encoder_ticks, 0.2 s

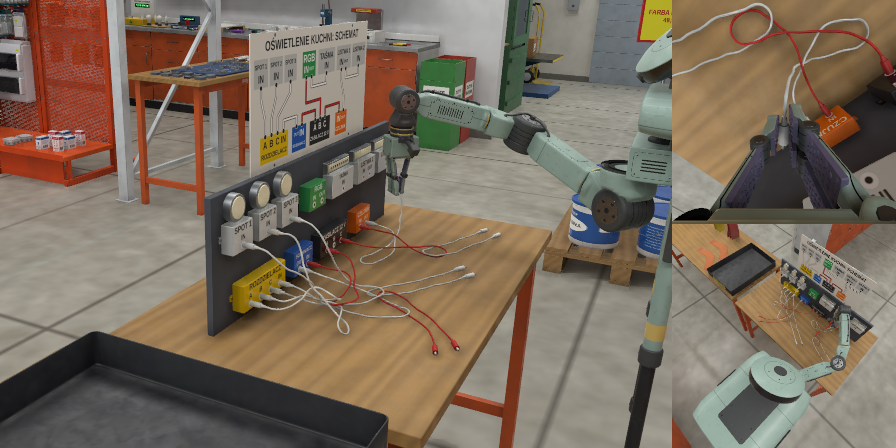R joints 37 108 -81 74 104 -103 80, 812 14 162, 3 -2 -100, 65 76 0, 10. Torso joints 577. Base. Camera 132 1888 729, 40 -86 -32, -90 -43 3
2472,3282,1128,2888,3230,876,2958,10,577,0,0,2048

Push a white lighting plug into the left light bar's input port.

2432,3294,1153,2840,3226,844,2710,0,577,0,0,2048
